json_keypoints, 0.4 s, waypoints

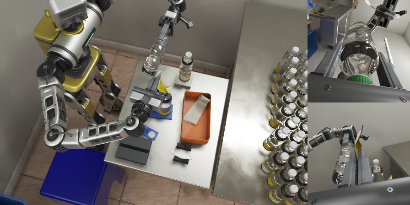R 482 -130 447, 0 100 0, 100 0 4, 2. L 422 78 372, 0 -99 -10, 0 -10 99, 57. Base. Camera 678 -643 1393, -16 40 -90, 93 37 0
{"right": {"points": [482.1, -249.5, 446.4, 471.1, -129.6, 446.2, 492.7, -129.5, 447.1]}, "left": {"points": [422.1, 197.5, 384.6, 421.9, 74.2, 411.0, 422.2, 82.0, 333.9]}, "base": [0.0, 0.0, 0.000]}

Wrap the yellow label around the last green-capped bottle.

{"right": {"points": [466.3, -192.9, 447.6, 456.0, -72.9, 446.4, 475.6, -72.9, 450.6]}, "left": {"points": [421.6, 200.6, 381.3, 421.5, 80.5, 414.5, 421.6, 80.8, 347.0]}}
